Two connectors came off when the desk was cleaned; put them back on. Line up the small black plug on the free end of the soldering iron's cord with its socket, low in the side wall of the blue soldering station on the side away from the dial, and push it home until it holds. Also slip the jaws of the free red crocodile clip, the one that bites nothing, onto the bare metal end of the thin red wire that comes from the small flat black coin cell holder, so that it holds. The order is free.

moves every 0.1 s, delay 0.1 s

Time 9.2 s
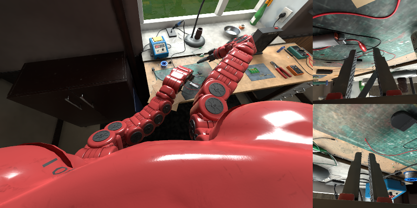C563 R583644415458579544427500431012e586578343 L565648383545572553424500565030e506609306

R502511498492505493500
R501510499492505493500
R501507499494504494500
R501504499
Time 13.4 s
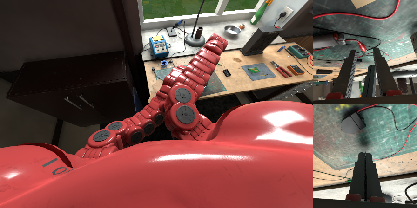C563 R584647412508591542403496525001e552576341 L565647383545572553424500565030e507609306

R499503499500500500513
R499503499
hold
hold
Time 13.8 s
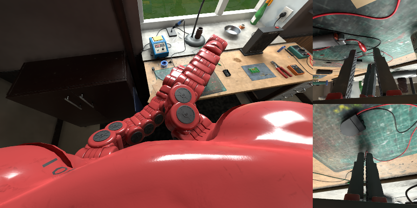C563 R584649411507591542403496525014e553576341 L565647383545572553424500565030e507609306

L499498499
R500495499
R500492499e499503500 Le499500502
R499489499e499503500 Le499500501
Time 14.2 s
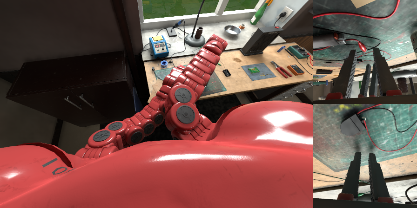C563 R584648412508591542403496525014e552576341 L565647383545572553424500565030e507609306

R498490498
R499492499
hold
hold
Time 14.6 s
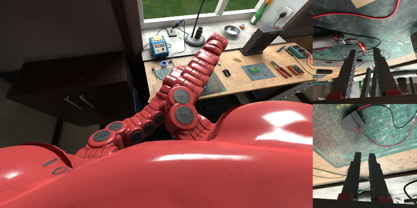C563 R584646411507591542403496525014e552577341 L565648383545572553424500565030e507609306

hold
hold
hold
hold
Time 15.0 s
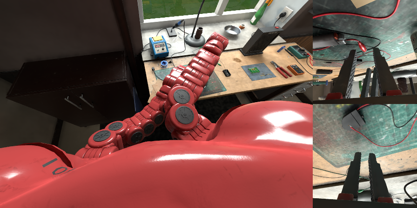C563 R584645412507591542403496525014e552577341 L565648383545572553424500565030e507609306

hold
hold
hold
hold
